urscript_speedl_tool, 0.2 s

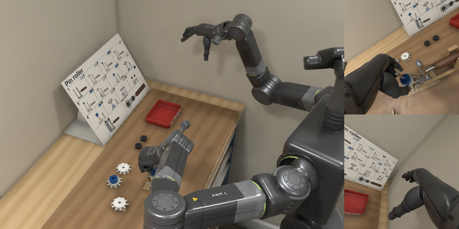R 97 769 1322, -30 92 24, -73 -38 57, 96, tips 15 -12 123, 21 106 124, 4 106 125, -13 107 122, -28 104 102. L -50 996 911, 6 99 14, 92 0 -39, 29, tips 15 -16 124, 15 -77 126, 6 -44 74, -10 -40 66, -21 -40 59. Base. Camera 1100, 1 64 77, 100 -1 0

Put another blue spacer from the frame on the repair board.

speedl(in_tool([0.000, -0.002, -0.002, 0.00, 0.00, 0.00]), a=5) # right
rq_move(0) # right
set_thumb([0.000, 0.000, 0.000]) # right
set_index([0.000, 0.000, 0.000]) # right
set_middle([0.000, 0.000, 0.000]) # right
set_ring([0.000, 0.000, 0.000]) # right
set_little([0.000, 0.000, 0.000]) # right
speedl(in_tool([-0.003, 0.001, 0.020, 0.00, 0.00, 0.00]), a=5) # left
rq_move(177) # left
set_thumb([0.000, 0.000, 0.000]) # left
set_index([0.000, 0.000, 0.000]) # left
set_middle([0.000, 0.000, 0.000]) # left
set_ring([0.000, 0.000, 0.000]) # left
set_little([0.000, 0.000, 0.000]) # left
set_base([0.000, 0.000, 0.00])
